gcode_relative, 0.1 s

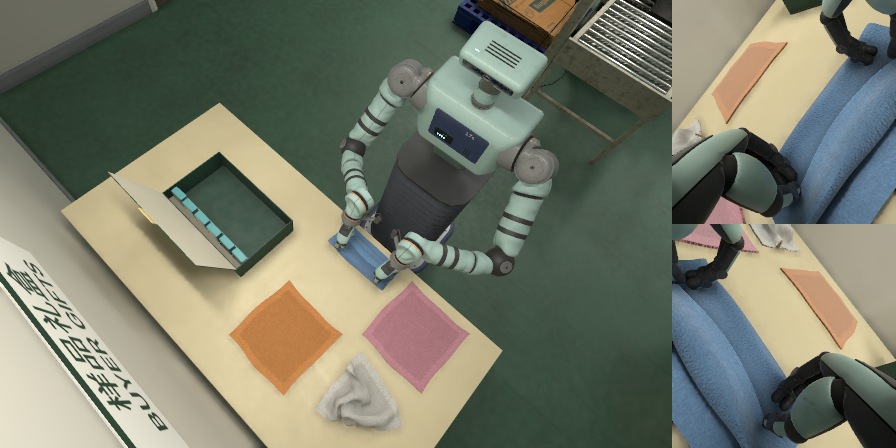R 499 -84 21, -18 -2 -98, 98 11 -18, 12, tips 13 26 105, 18 51 105, 4 51 105. L 505 87 20, -18 4 -98, -96 20 18, 3, tips 13 -33 102, 18 -47 103, 4 -50 104. Base. Camera 949 142 1257, -35 -22 -91, -65 75 7

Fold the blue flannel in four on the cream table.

T1 G91 G1 X-0.2 Y0.0 Z-0.5 A0.0 B0.0 C0.0 S15.4
T2 G91 G1 X0.2 Y-0.3 Z-0.6 A0.0 B0.0 C0.0 S5.6
T2 M100 (thumb) 0.1 2.3 1.4
T2 M100 (index) 0.0 -2.7 1.6
T2 M100 (middle) 0.0 -1.0 1.4
